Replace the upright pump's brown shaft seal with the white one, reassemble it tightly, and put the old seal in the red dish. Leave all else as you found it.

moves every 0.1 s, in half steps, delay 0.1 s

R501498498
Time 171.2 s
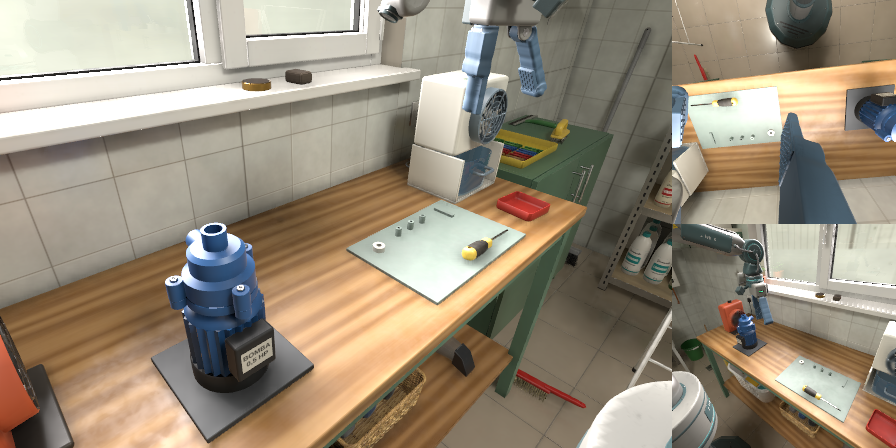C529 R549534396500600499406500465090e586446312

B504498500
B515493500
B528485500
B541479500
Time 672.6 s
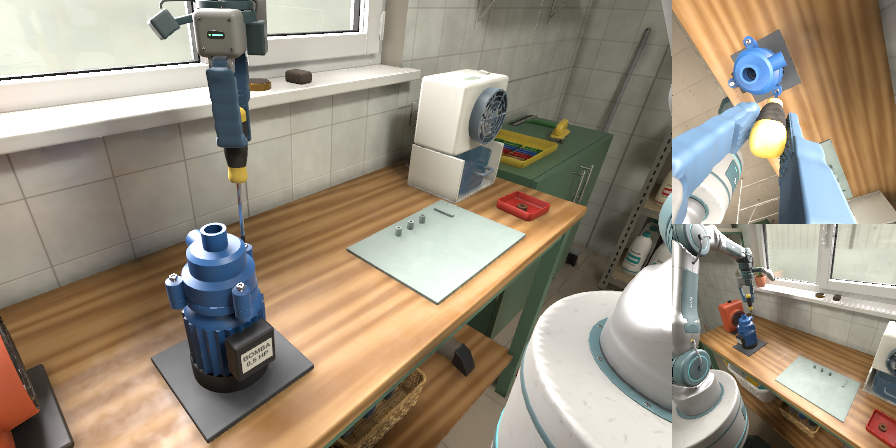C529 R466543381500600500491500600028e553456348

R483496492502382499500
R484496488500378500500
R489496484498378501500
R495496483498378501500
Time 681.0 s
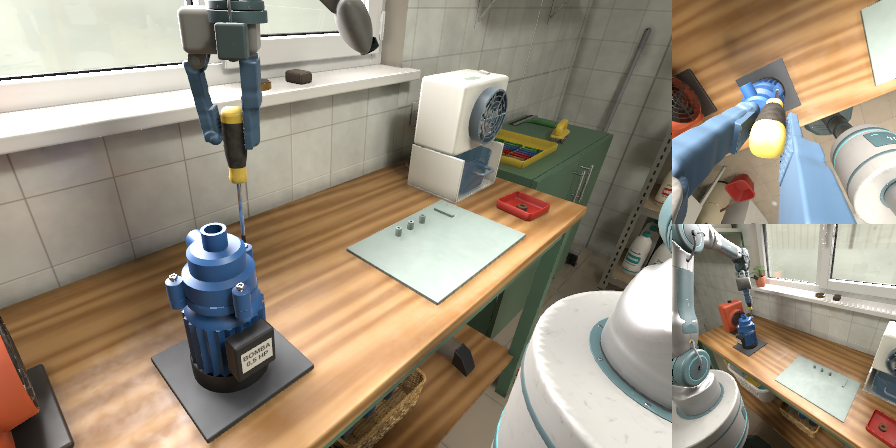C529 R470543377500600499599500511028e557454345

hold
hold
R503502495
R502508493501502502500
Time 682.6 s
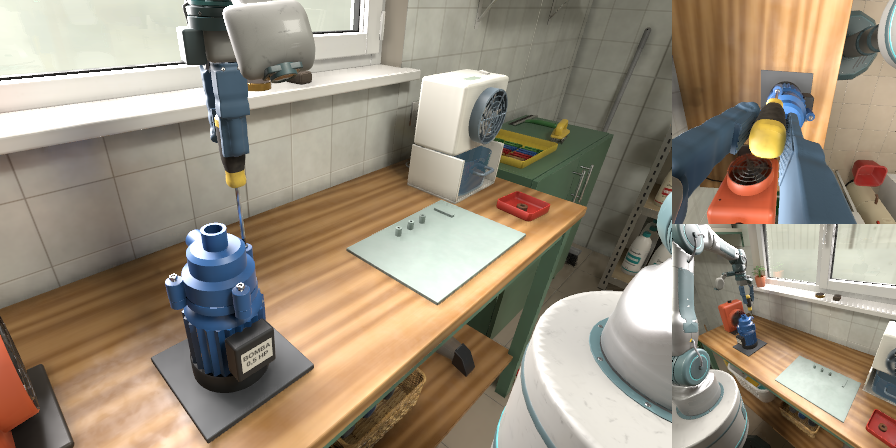C529 R467544373501600501548500412028e555455344

R498500499499536502500
R497500497501536502500
R497500497501538502500
R498500499501538502500
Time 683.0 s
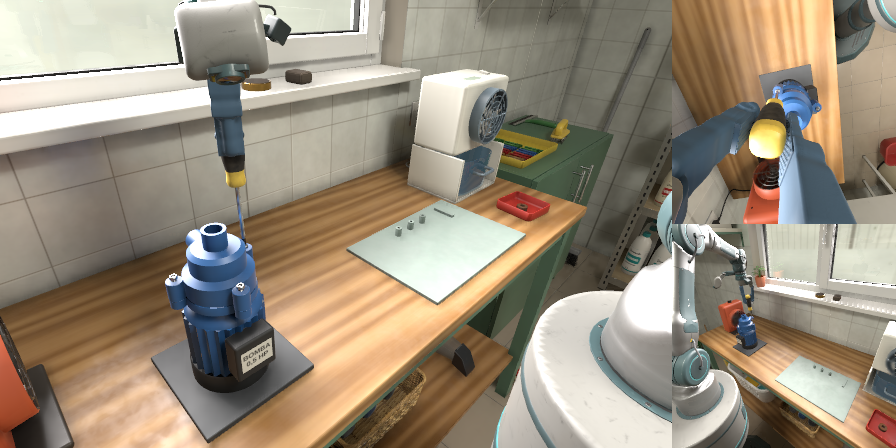C529 R466545373501600500523500403028e554455345

R498500501499536502500
R498500501499536502500
R498500499501538502500
R496500499501538502500
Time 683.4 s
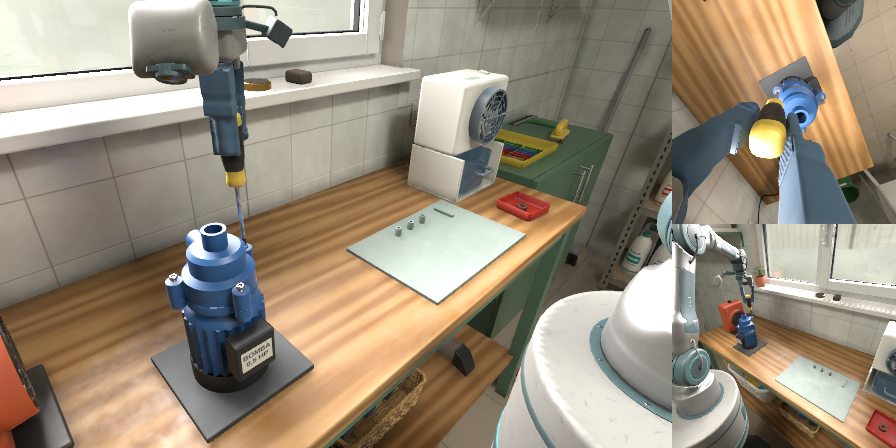C529 R465545373501600500496500400028e553456345

R496500501501538502500
R499500502499536502500
R499500502499536504500
R498500501501538504500
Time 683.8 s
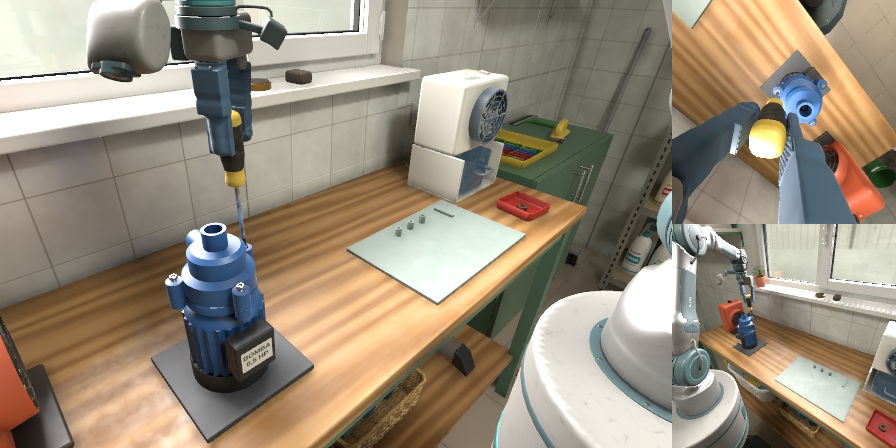C529 R464545373501600500469500405028e552456345

R496500501501538502500
R497500503501536502500
R499500502499536502500
R499498504501538504500
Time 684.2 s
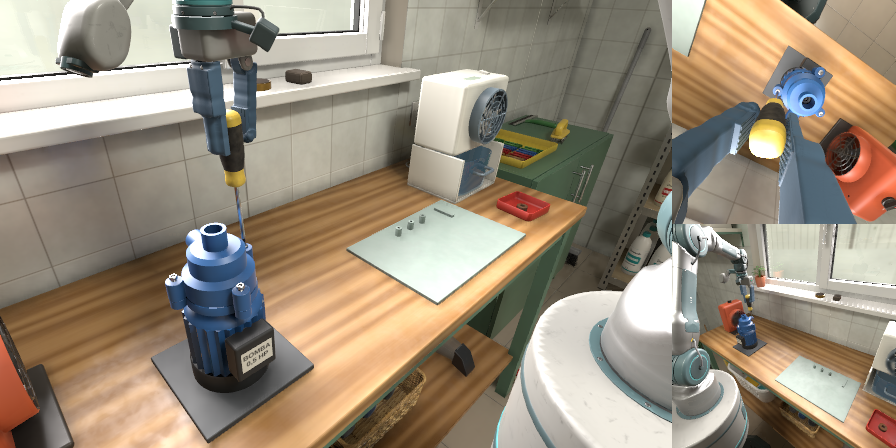C529 R463545374501600500442501419028e551457346

R499500502501538504500
R499500504501538502500
R499500504501538502500
R499498504501538502500
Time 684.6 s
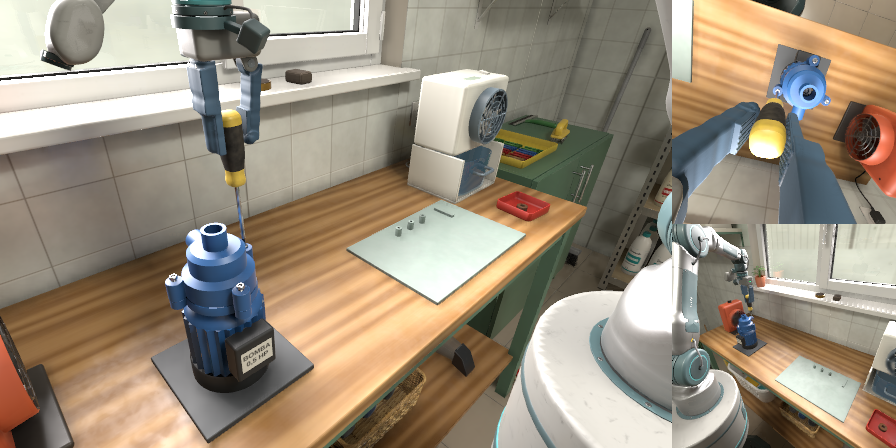C529 R462545375501600500422501437028e550458346

R501498504501538504500
R501498504501538504500
R503498503501530502500
R501500502501520502500
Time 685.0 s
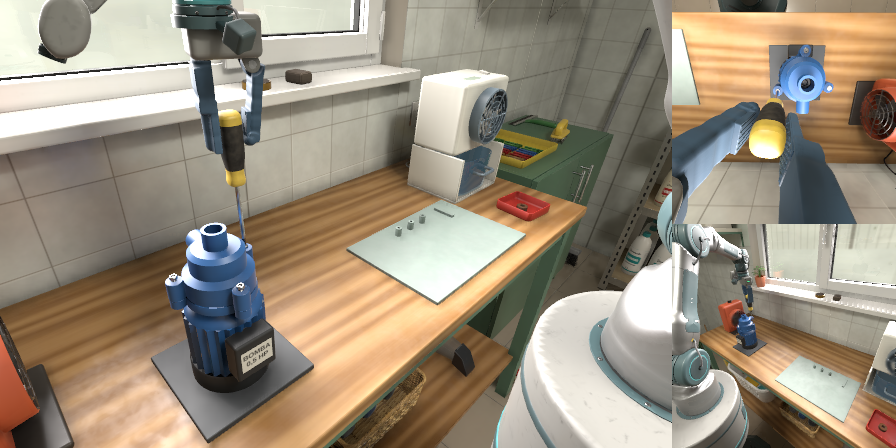C529 R462545376501600500410501457028e550458346

R502500501501514502500
R502498501501514502500
R502498501499514502500
R502500501499514502500
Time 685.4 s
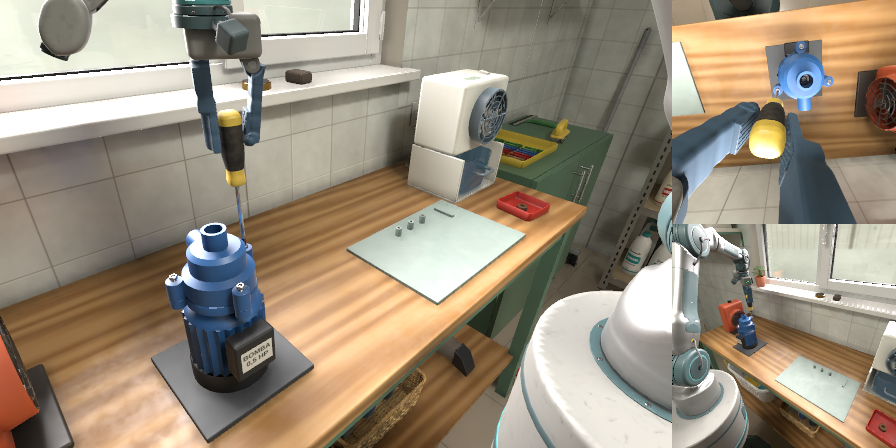C529 R462545376501600500406501465028e550458347

R502500499501516502500
R502500499501516502500
R504496499500498500500
hold
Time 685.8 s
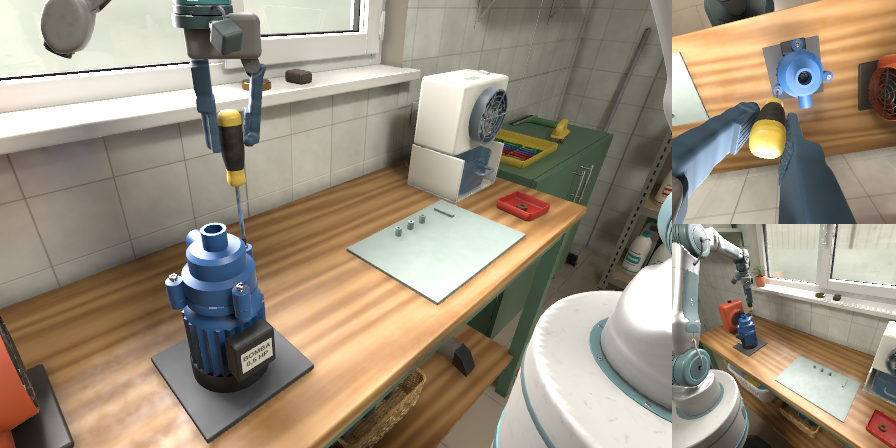C529 R462545377501600500404501473028e550458347

hold
hold
R503496497
R503496497500498500500
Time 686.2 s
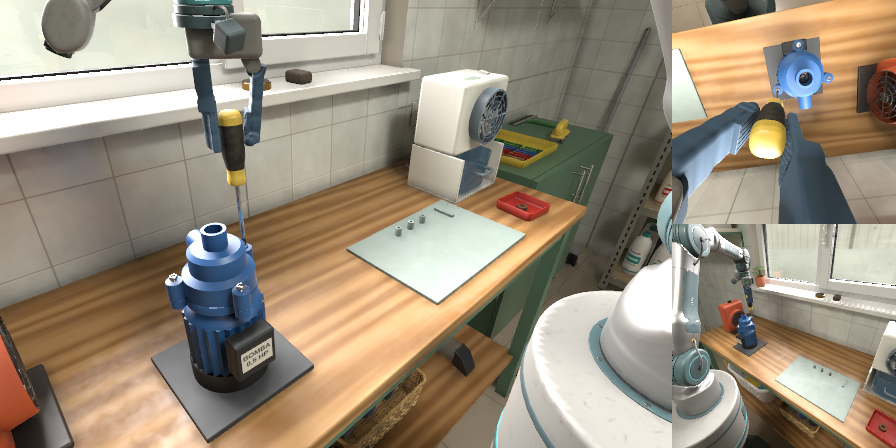C529 R462545377501600500405500470028e550458347

R503490495500494500500
R503486495501492502500
R503486495501494502500
R507490496500486500500
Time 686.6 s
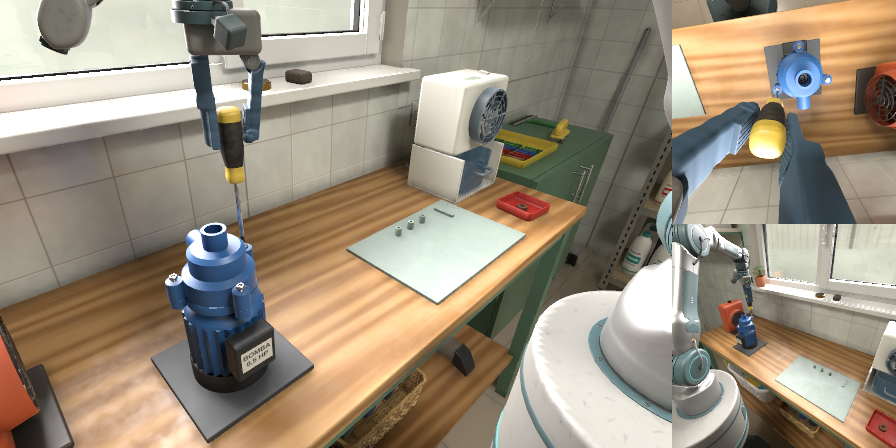C529 R462543376500600500406500466028e550457347

R512492490500446500500
R520492482500404500500
R534490475499384498500
R544488472499380498500
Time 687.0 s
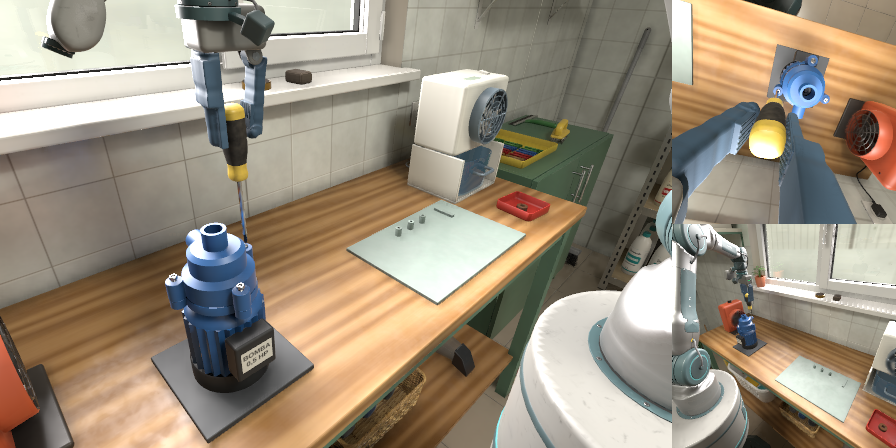C529 R464542374499600500432500427028e553456345

R551488466499380498500
R555486461501380498500
R551488454501380498500
R544488450501380498500
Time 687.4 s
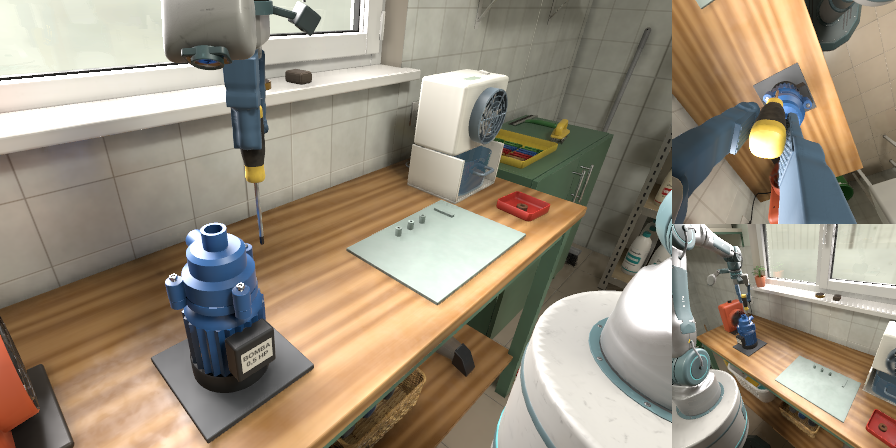C529 R474540367499600500512501401028e562451341

R530492447499380498500
R516494449499378498500
R502498458501378498500
R493500469501380498500
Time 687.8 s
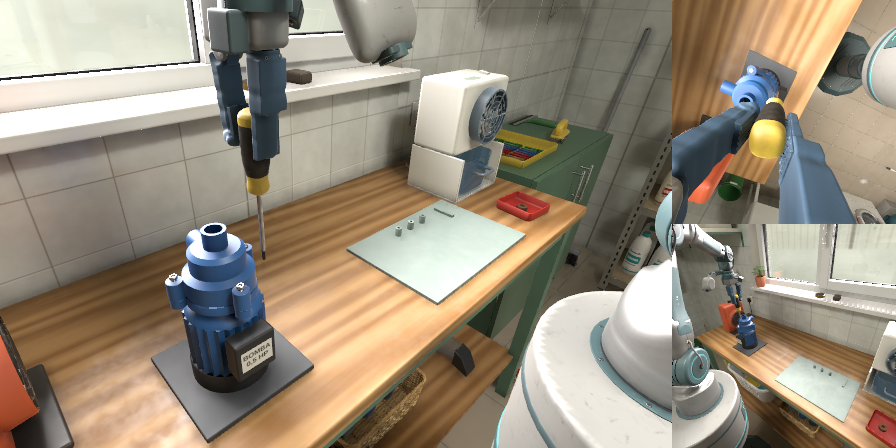C529 R479539357499600500584500446028e569448337

R486502479501382498500
R483502491500382500500
R484500501500380500500
R489500505502390501500
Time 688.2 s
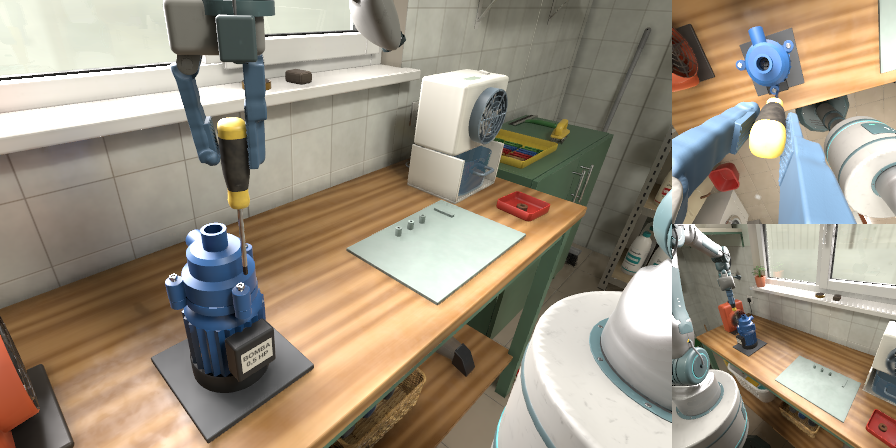C529 R475540353500600499596500530028e566449336

R495506504502434501500
R500512500502476501500
R504508499
hold
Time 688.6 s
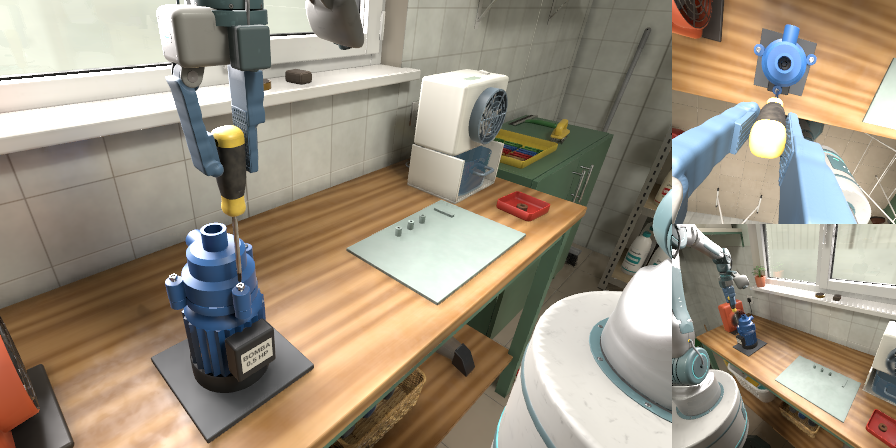C529 R474542354500600501576499565028e564450337

hold
R503504497498500501500
R503510497
R503508497
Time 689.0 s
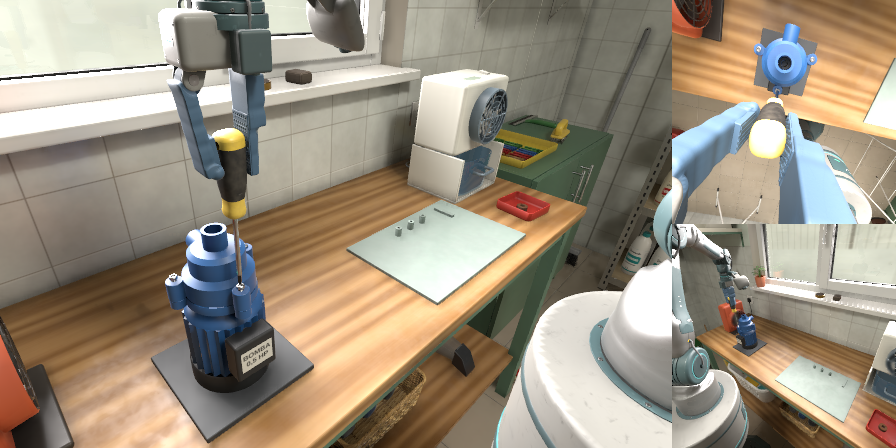C529 R474543354500600500576500565028e564450337

hold
hold
hold
R505502496500516500500
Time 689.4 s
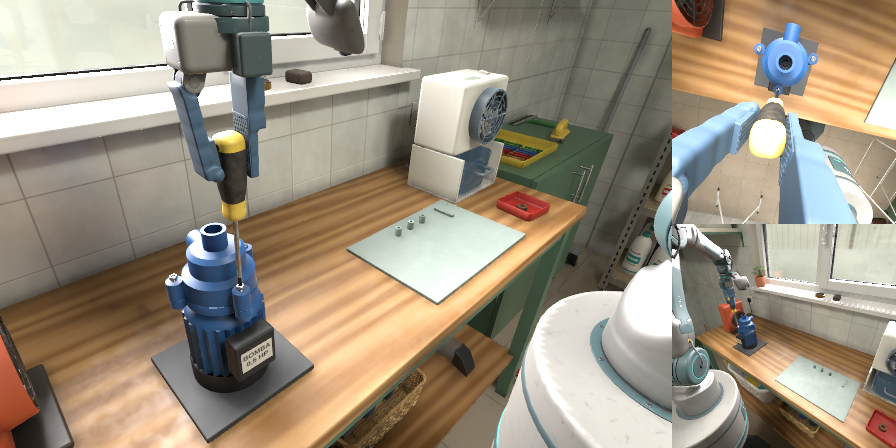C529 R474543354500600500576500565028e564450337

R506502492500538500500
R506502486500572500500
R506502479500600500500
R502500479498614501500
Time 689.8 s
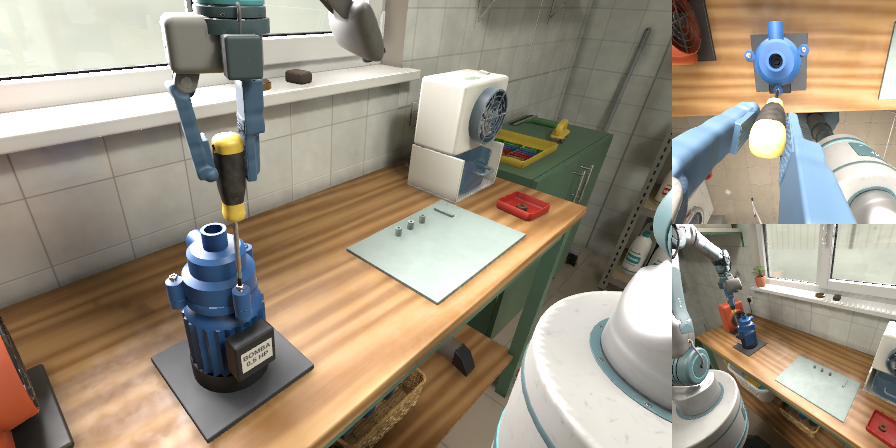C529 R475543352500600500594500533028e564450336

R498500480496618501500
R493500483496618501500
R489500484496618501500
R486500487496618501500
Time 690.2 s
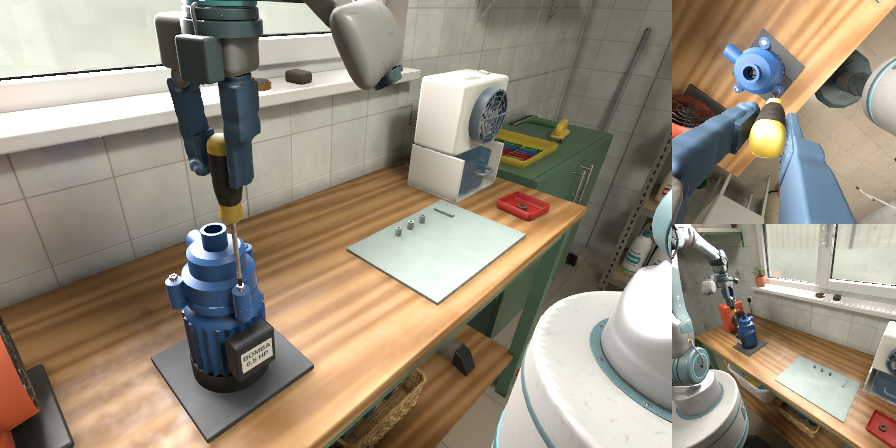C529 R473544348500600501582501442028e563450335

R485500492497618503500
R484500496497618503500
R484500501497620505500
R485500505497620505500
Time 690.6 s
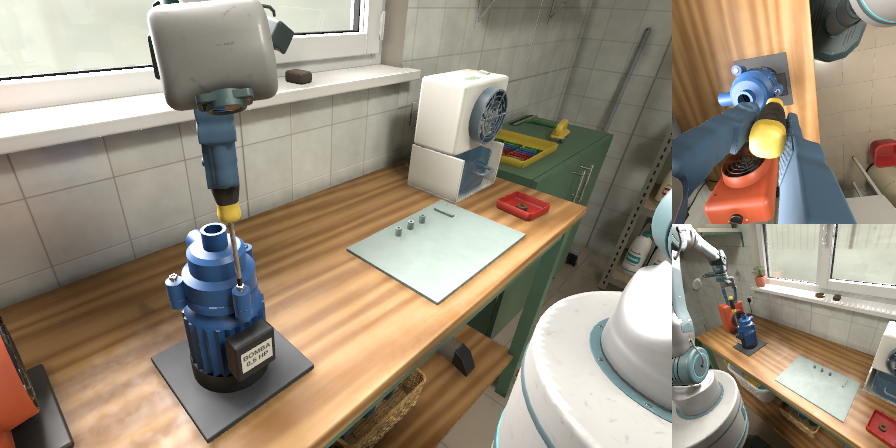C529 R470544347501600501520501402028e560451335

R486500508497618505500
R487500512499618504500
R489500514499618504500
R494500516499618504500
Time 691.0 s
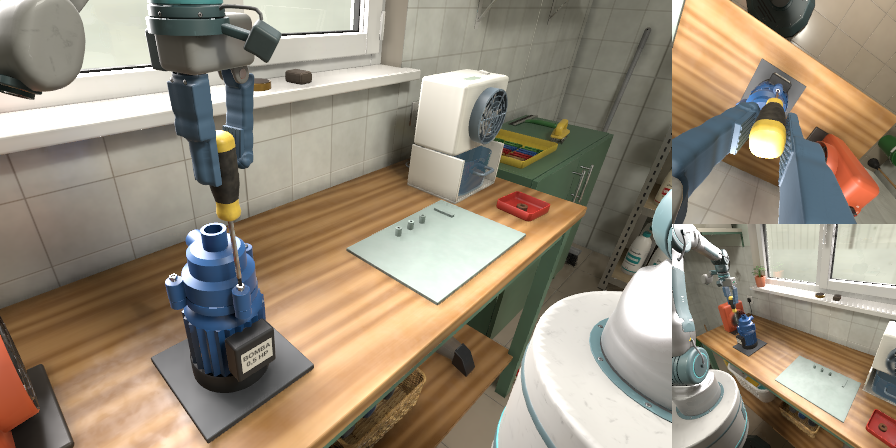C529 R466544350502600500439501421028e557453336

R499500517501618504500
R503500518501618504500
R508500519501618504500
R511500517503620503500
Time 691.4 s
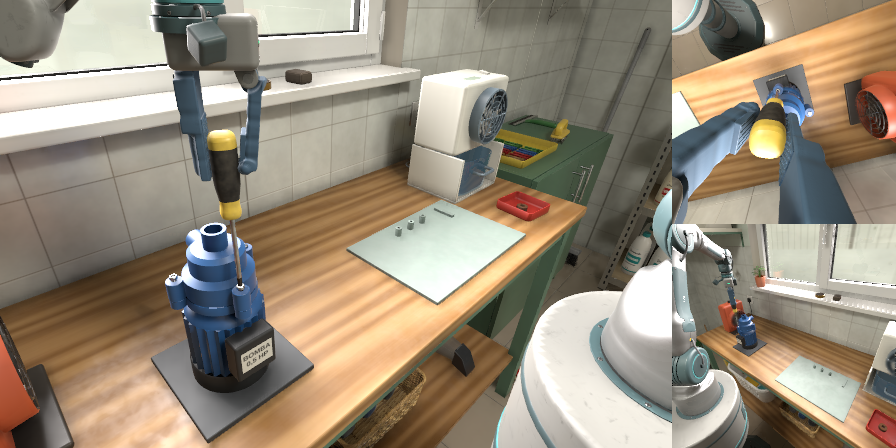C529 R466544354501600499400501505028e556453338

R515500514502620501500
R518500511502618501500
R519500509502618501500
R520500503502618499500
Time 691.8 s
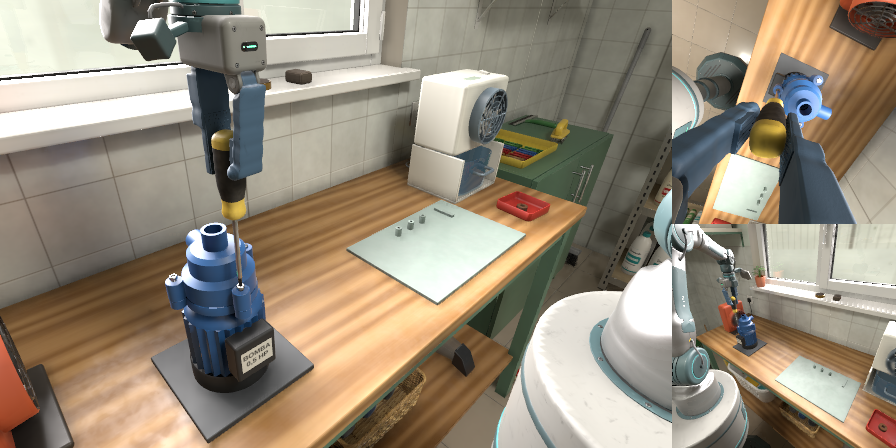C529 R469544356500600498430501572028e558452339

R516500497502610499500
R512500497502572499500
hold
hold
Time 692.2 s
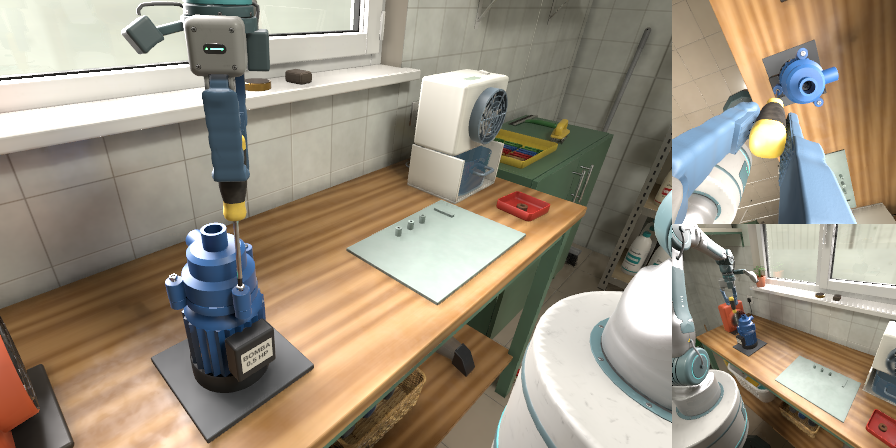C529 R471544356500600499487501599028e561451338

hold
R501492498502492499500
R498486499502476501500
R491486498501436502500
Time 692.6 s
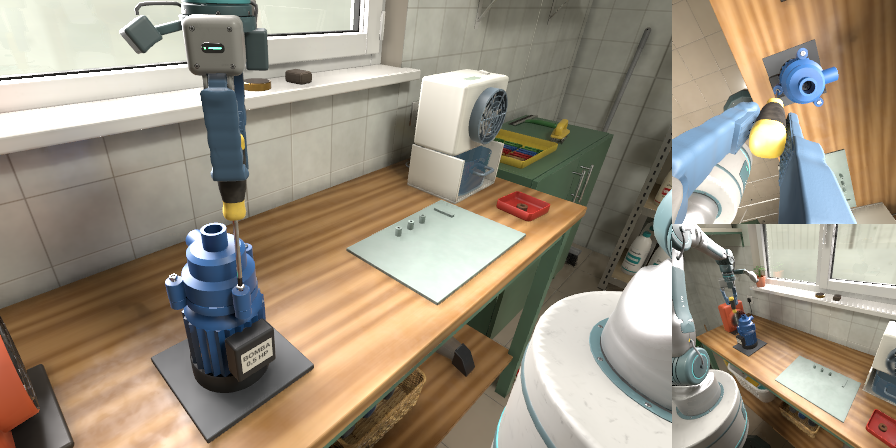C529 R470543356500600500480500598028e560451338

R484492496500400500500
R483496492500380500500
R484496488500378500500
R491496484501378502500
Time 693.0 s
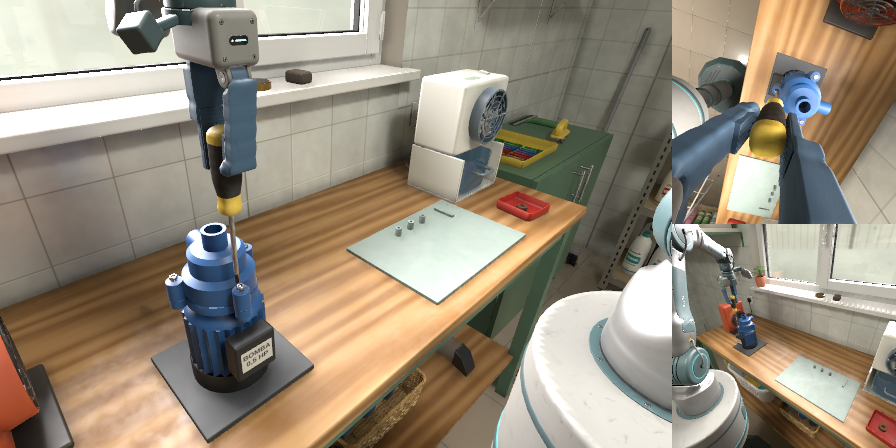C529 R467542355500600500422500563028e558452338

R496496480501378502500
R500496477500378500500
R504496478500378500500
R506498479500376500500
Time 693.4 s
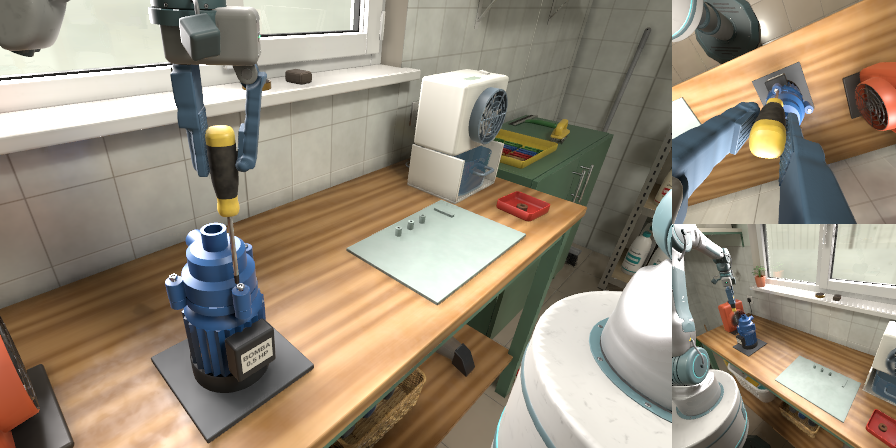C529 R466542351500600500402500479028e557453337

R513498481499376498500
R518498482499378498500
R519496486499378498500
R522496491500376500500
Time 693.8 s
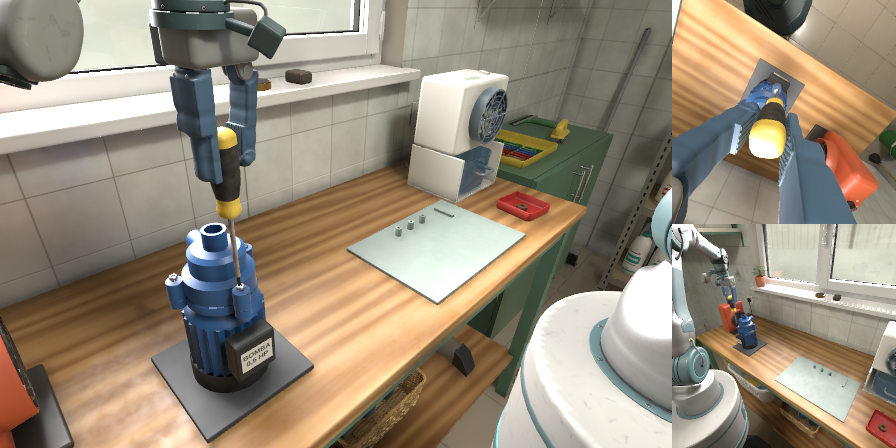C529 R468542348499600500455499411028e559452336

R524496495500376500500
R523498500501378498500
R522496504501378498500
R521498506501376498500
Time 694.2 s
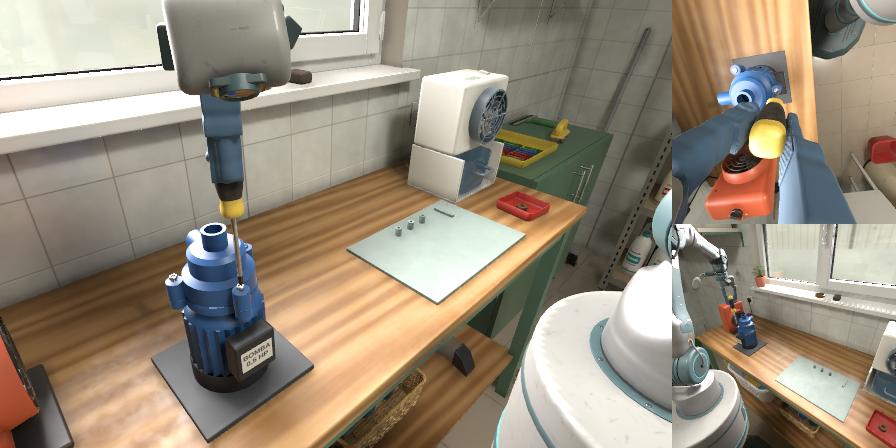C529 R472542348500600499541499409028e563450335

R520496511502376499500
R515496514502378499500
R511498517502380499500
R505500515502388499500
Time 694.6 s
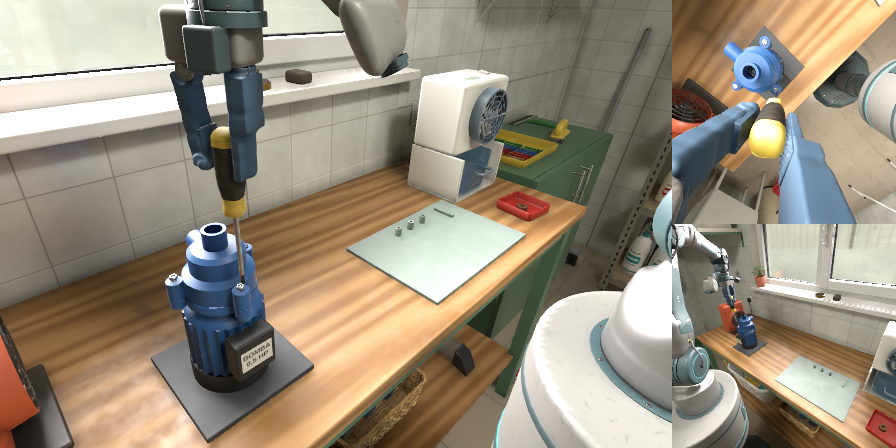C529 R475542350500600499597500475028e565450336

R501500510502404501500
R501498504502442501500
R504498499502478501500
R504496499
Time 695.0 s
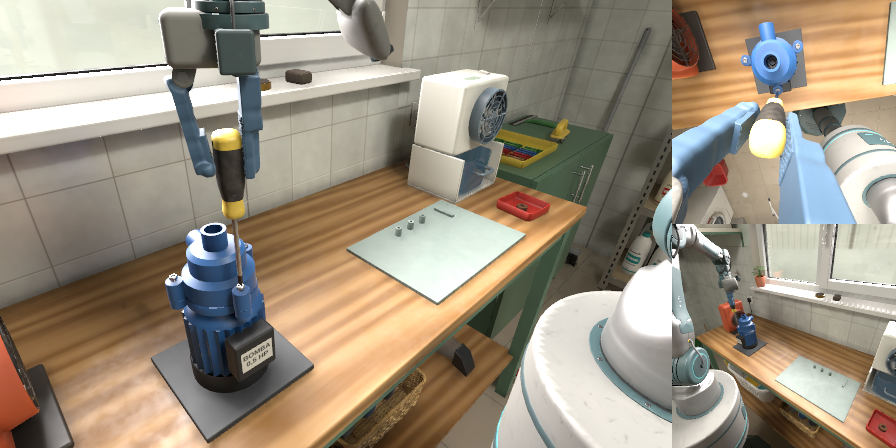C529 R475543352500600500595500531028e564450336

R504496499500498500500
R502496499
hold
hold
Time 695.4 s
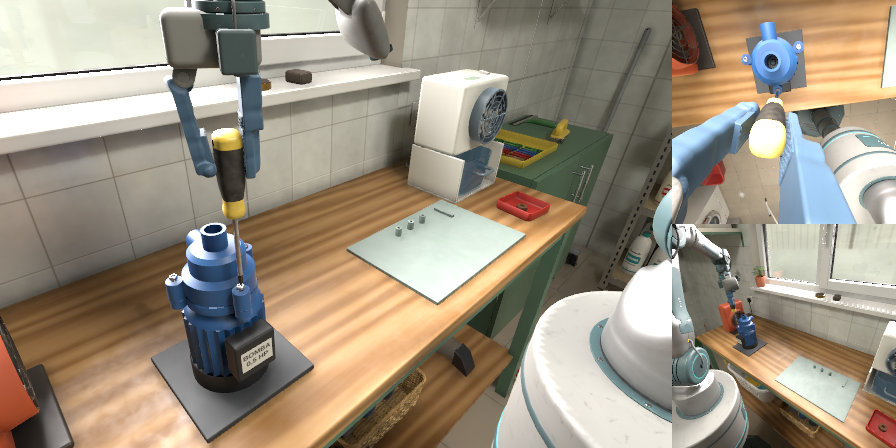C529 R474543352500600500595500532028e565450336

R503504497
R503508497501502502500
R503506495500516500500
R502500493500536500500
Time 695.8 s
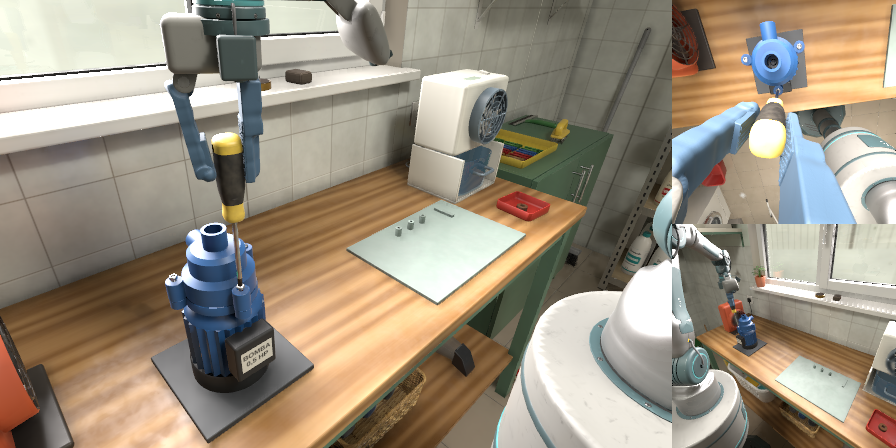C529 R474544352500600500596500528028e564450336

R500500485500572500500
R498500480500602500500
R496500480498616501500
R491500484497620503500
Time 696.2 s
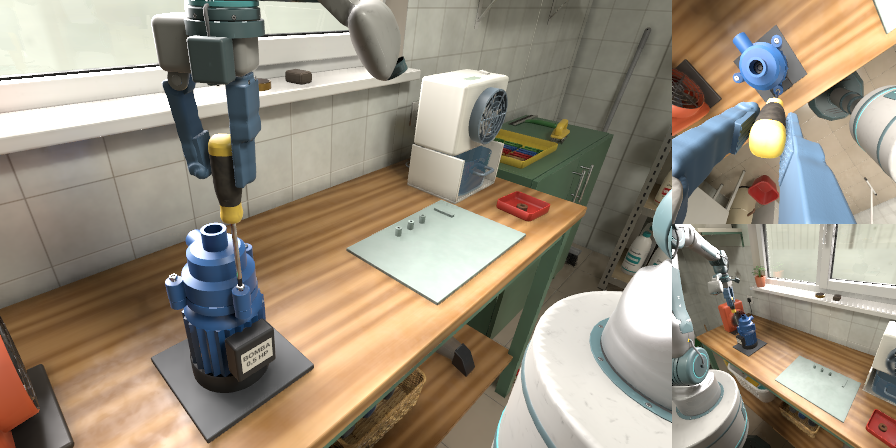C529 R474544349500600501597500475028e564450335

R488500487497620503500
R485500492497620503500
R484500496497620503500
R484500501497620503500
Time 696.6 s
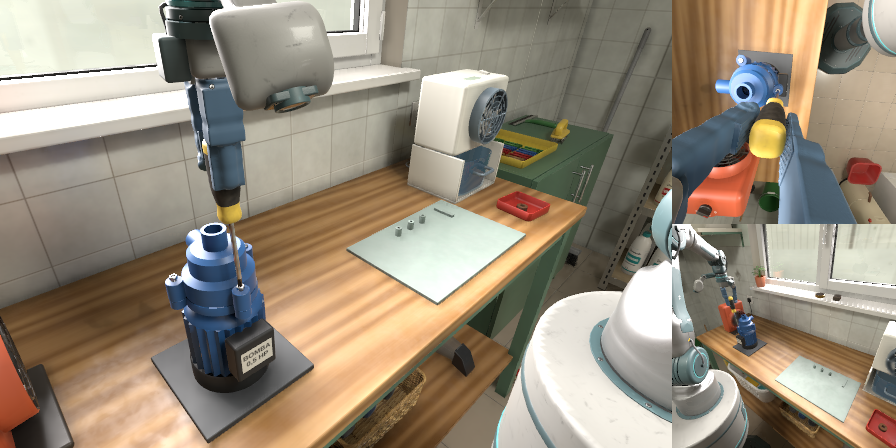C529 R471544347501600501543501410028e561451335

R485500505497618505500
R486500508497618505500
R489500512499620504500
R489500514499620504500
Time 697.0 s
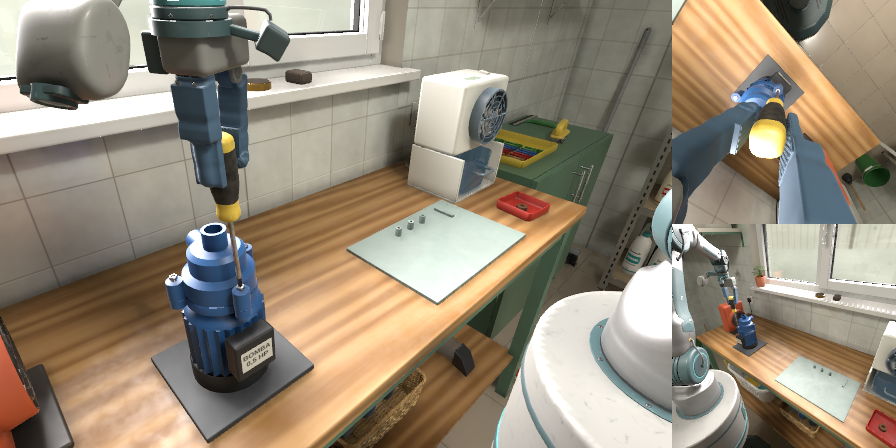C529 R467544349502600500450501414028e557453336

R494500516499620504500
R497500518501620504500
R503500518501620504500
R505500517501620504500
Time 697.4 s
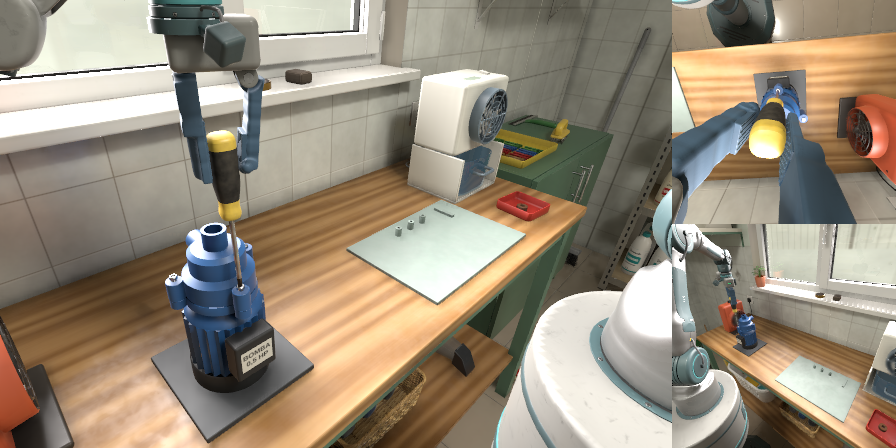C529 R466544352502600499404501472028e556453337

R511500517501620504500
R515500514503620503500
R518500511502620501500
R519500509502620501500
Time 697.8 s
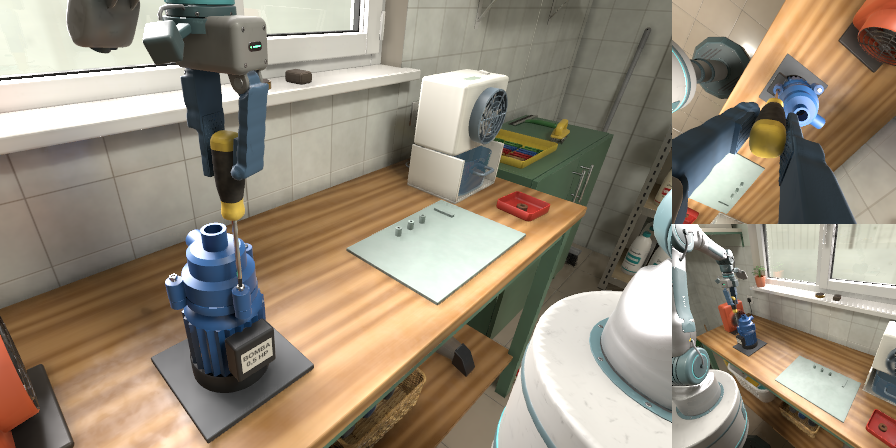C529 R468544356500600499423501564028e558452338

R518500503502620499500
R516500499502612499500
R510500497502570499500
R506500498501526502500
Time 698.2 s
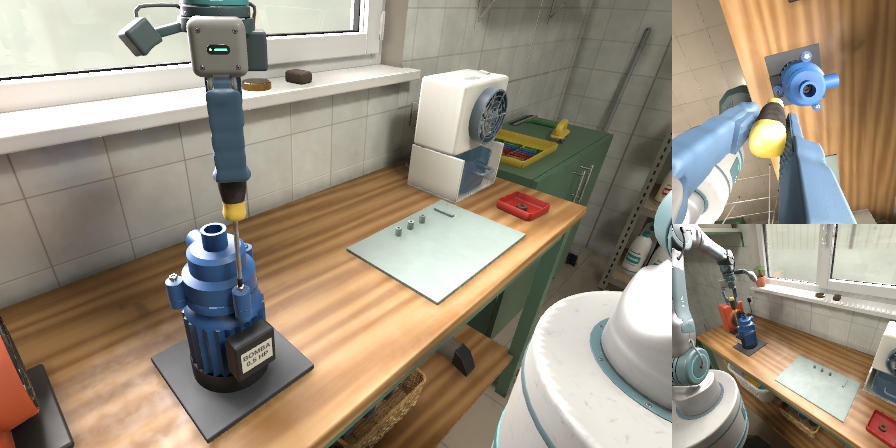C529 R471544356500600500485500599028e560452338

R502500499501504502500
hold
hold
R502492499501490502500
